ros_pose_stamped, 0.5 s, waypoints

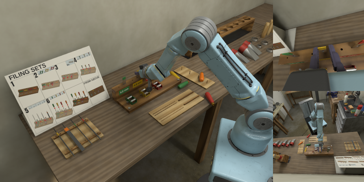R 656 -162 121, 77 -39 -50, -45 -89 0, 25. Camera 260 765 819, 31 -71 -63, -92 -39 -1
pose: {position: {x: 0.6562, y: -0.1624, z: 0.1209}, orientation: {x: 0.842, y: -0.201, z: 0.487, w: 0.116}}
gripper: {position: 0.0251}

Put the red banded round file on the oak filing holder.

pose: {position: {x: 0.6570, y: -0.1604, z: 0.1210}, orientation: {x: 0.842, y: -0.201, z: 0.487, w: 0.116}}
